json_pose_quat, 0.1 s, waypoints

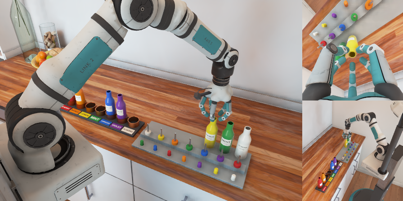R 665 -128 178, 0 0 -100, 95 32 0, 40, tips 0 -28 147, 27 -8 146, 16 23 146, -16 22 147, -26 -9 147. Base. Camera -40 -514 774, 56 60 -57, 73 -69 -1
{"arm": {"position": [0.665, -0.128, 0.178], "rotation": [0.001, -0.583, -0.812, 0.000], "gripper": 0.040, "thumb": [0.000, -0.028, 0.147], "index": [0.027, -0.008, 0.146], "middle": [0.016, 0.023, 0.146], "ring": [-0.016, 0.022, 0.147], "little": [-0.026, -0.009, 0.147]}, "base": [0.000, 0.000, 0.000]}

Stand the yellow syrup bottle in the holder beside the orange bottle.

{"arm": {"position": [0.665, -0.128, 0.154], "rotation": [-0.002, -0.580, -0.815, -0.001], "gripper": 0.025, "thumb": [0.000, -0.018, 0.147], "index": [0.018, -0.006, 0.146], "middle": [0.011, 0.016, 0.146], "ring": [-0.011, 0.015, 0.147], "little": [-0.020, -0.007, 0.147]}}
